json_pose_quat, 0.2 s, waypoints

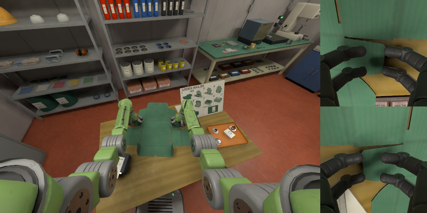R 601 -130 15, 0 17 -99, 0 99 17, 24, tips 18 -22 133, 18 17 131, -18 17 131, -18 -22 133. L 601 213 16, 0 -17 -99, 0 99 -17, 24, tips 18 22 133, 18 -18 130, -18 -18 130, -18 22 132. Base. Camera 114 2 817, 65 1 -76, 2 -100 0
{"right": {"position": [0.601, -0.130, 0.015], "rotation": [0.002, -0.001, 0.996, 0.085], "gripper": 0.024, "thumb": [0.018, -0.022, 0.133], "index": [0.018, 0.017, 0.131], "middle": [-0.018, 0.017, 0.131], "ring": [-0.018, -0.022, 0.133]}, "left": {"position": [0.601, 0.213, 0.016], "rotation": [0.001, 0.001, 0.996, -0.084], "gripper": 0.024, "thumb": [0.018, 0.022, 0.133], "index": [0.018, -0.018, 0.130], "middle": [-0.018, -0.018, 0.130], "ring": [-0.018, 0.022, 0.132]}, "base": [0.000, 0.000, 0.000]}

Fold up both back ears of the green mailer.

{"right": {"position": [0.600, -0.119, 0.034], "rotation": [0.001, -0.001, 0.996, 0.087], "gripper": 0.008, "thumb": [0.018, -0.015, 0.130], "index": [0.018, 0.018, 0.131], "middle": [-0.018, 0.018, 0.131], "ring": [-0.018, -0.015, 0.129]}, "left": {"position": [0.600, 0.202, 0.034], "rotation": [0.001, 0.001, 0.996, -0.087], "gripper": 0.008, "thumb": [0.018, 0.014, 0.129], "ring": [-0.018, 0.014, 0.128]}}
